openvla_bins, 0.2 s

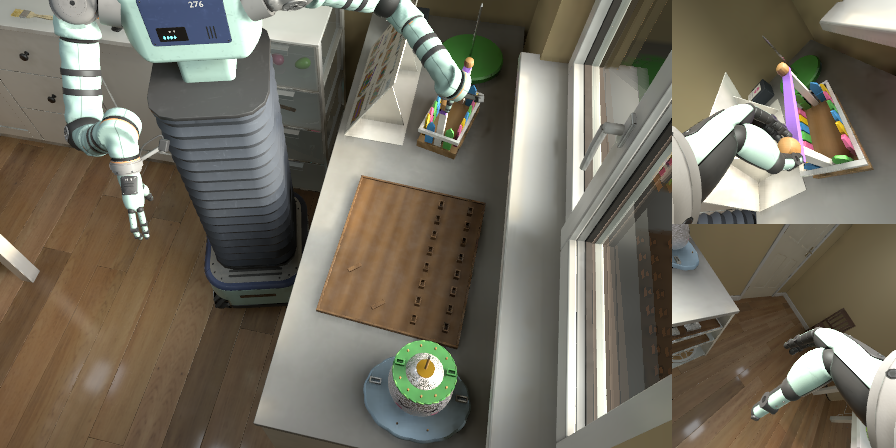R -419 -17 1243, 3 52 85, 5 85 -52, 81, tips 13 -10 103, 18 89 104, 3 90 105. L 317 -343 1604, 3 52 85, -7 85 -52, 24, tips 14 -21 105, 18 -57 105, 3 -58 104. Base. Camera 1405, -3 -52 -85

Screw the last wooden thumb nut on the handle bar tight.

128 128 128 128 128 128 255 128 128 128 128 128 128 128 128 128 128 128 128 128 128 128 29 128 127 128 128 128 128 128 128 128 128 128 128
